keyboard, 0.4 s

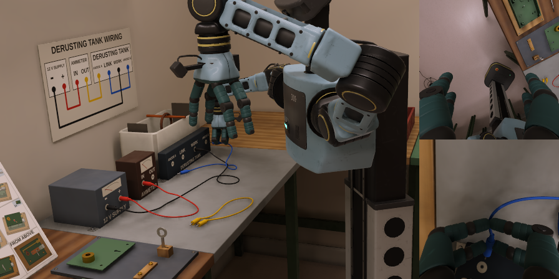R 3 628 2120, 0 100 0, -19 0 -98, 0, tips 19 -5 109, 19 7 110, -19 12 108, -19 -12 108. L 1 255 1011, 0 100 0, -55 0 83, 112, tips 19 66 131, 19 -66 131, -19 -66 131, -19 66 131. Base. Camera 664, -2 27 96, 100 7 0

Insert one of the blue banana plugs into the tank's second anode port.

R> a12 r1 w6
